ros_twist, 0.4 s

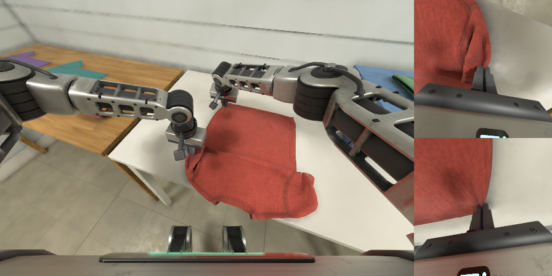R 657 -86 797, 42 -15 -90, 34 94 0, 3. L 384 59 801, 7 -2 -100, 28 96 0, 3. Base. Head 0 52. Camera 115 0 1215, 62 0 -78, 0 -100 0

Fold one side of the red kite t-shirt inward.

right_twist: {linear: {x: 0.002, y: 0.002, z: 0.006}, angular: {x: 0.00, y: 0.00, z: 0.00}}
right_gripper: {position: 0.002}
left_twist: {linear: {x: -0.001, y: 0.008, z: 0.011}, angular: {x: 0.00, y: 0.00, z: 0.07}}
left_gripper: {position: 0.002}
cmd_vel: {linear: {x: 0.000, y: 0.000}, angular: {z: 0.000}}
head: {pan: 0.00, tilt: 0.00}
